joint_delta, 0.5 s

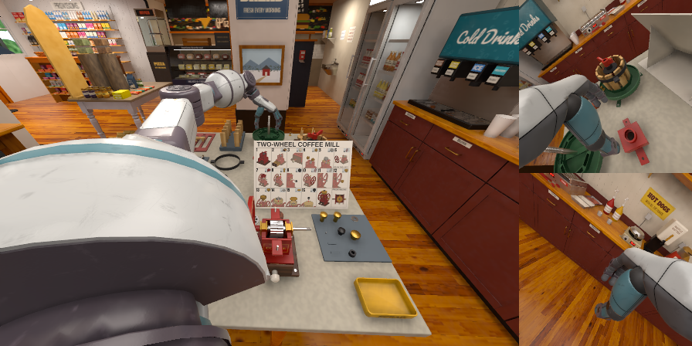R joints 100 70 -55 110 65 -85 45, 720 -424 335, 0 0 -100, 98 -18 0, 56, tips 21 20 153, 34 96 155, 9 96 154. L joints 83 91 -57 45 125 -74 -68, 488 974 214, 0 0 -100, -95 30 0, 94, tips 21 0 153, 34 -115 155, 9 -115 155. Torso joints 451. Base. Head 72 37. Camera 157 83 602, 24 76 -61, 95 -30 0

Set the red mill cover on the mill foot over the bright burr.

R500500500500500500500501i500500500m500500500 L431495441496610571438500t500500500i500500500m500500500 B500500500
